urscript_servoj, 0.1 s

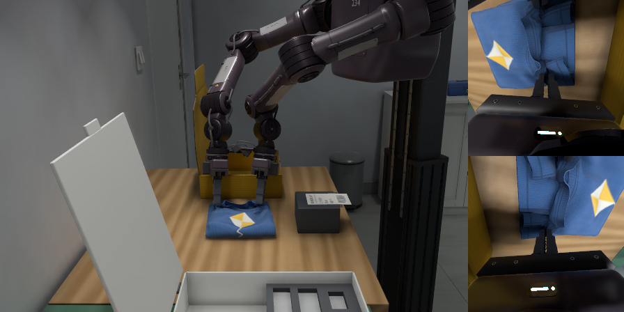R joints 69 32 -107 80 -41 -8 -39, 505 -93 41, 14 28 -95, 9 95 29, 2. L joints 71 -15 -121 69 -74 -21 149, 385 -47 42, 21 25 -94, -50 -81 -32, 7. Torso joints 842. Base. Camera 813 1104 554, -28 -91 -29, -95 30 -3
servoj([1.1976, 0.5552, -1.8717, 1.4041, -0.7171, -0.1439, -0.6833]) # right
rq_move(250) # right
servoj([1.2364, -0.2659, -2.1184, 1.2009, -1.2897, -0.3740, 2.5939]) # left
rq_move(238) # left
set_torso([0.842])
set_base([0.000, 0.000, 0.0000])

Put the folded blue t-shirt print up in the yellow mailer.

servoj([1.1992, 0.5630, -1.8712, 1.4125, -0.7183, -0.1441, -0.6838]) # right
rq_move(186) # right
servoj([1.2361, -0.2703, -2.1186, 1.2058, -1.2950, -0.3819, 2.6052]) # left
rq_move(185) # left
